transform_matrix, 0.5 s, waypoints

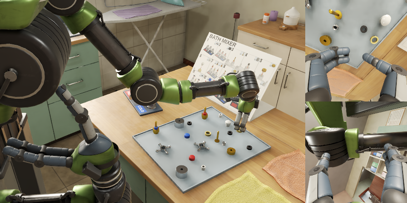R 77 -220 1363, -72 3 69, -69 2 -72, 126, tips 0 -75 146, 12 74 147, -12 74 147. L 682 280 934, 0 0 -100, 60 80 0, 27, tips 0 23 130, 12 -22 130, -12 -22 130. Base. Camera 220 -660 1666, 10 84 -53, 99 -11 0
right matrix: 0.037 -0.694 -0.719 0.077 0.999 0.023 0.028 -0.220 -0.003 -0.720 0.694 1.363; gripper: 0.126; thumb: 0.000 -0.075 0.146; index: 0.012 0.074 0.147; middle: -0.012 0.074 0.147
left matrix: -0.798 0.603 0.002 0.682 0.603 0.798 0.004 0.280 0.000 0.004 -1.000 0.934; gripper: 0.027; thumb: 0.000 0.023 0.130; index: 0.012 -0.022 0.130; middle: -0.012 -0.022 0.130
base: 0.000 0.000 0.000

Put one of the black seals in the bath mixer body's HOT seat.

left matrix: -0.798 0.603 0.002 0.655 0.603 0.798 0.003 0.322 0.000 0.004 -1.000 0.920; thumb: 0.000 0.024 0.129; index: 0.012 -0.022 0.131; middle: -0.012 -0.022 0.131
